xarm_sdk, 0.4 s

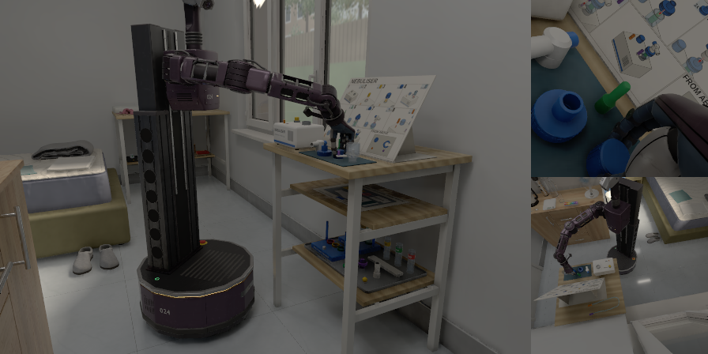R 640 -105 806, 0 -1 -100, 43 90 -1, 27, tips 13 17 105, 20 57 106, 5 56 106, -8 34 54, -18 33 49. Base. Camera 828 -1306 1024, -34 91 -25, 94 35 -1
arm.set_servo_cartesian([639.5, -105.4, 805.6, -179.6, 0.3, 154.8])
arm.set_gripper_position(286)
arm.move_thumb(12.6, 16.9, 104.6)
arm.move_index(20.0, 57.2, 105.6)
arm.move_middle(5.4, 56.2, 105.5)
arm.move_ring(-8.3, 33.7, 53.6)
arm.move_little(-18.0, 33.0, 48.6)
base.move(0.0, 0.0, 0.0)

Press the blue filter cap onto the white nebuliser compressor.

arm.set_servo_cartesian([636.2, -101.0, 843.7, -179.6, 0.3, 154.8])
arm.set_gripper_position(128)
arm.move_thumb(14.6, 39.9, 98.6)
arm.move_index(18.1, 44.3, 101.6)
arm.move_middle(4.4, 44.1, 101.5)
arm.move_ring(-8.3, 33.6, 51.6)
arm.move_little(-17.5, 33.0, 45.6)
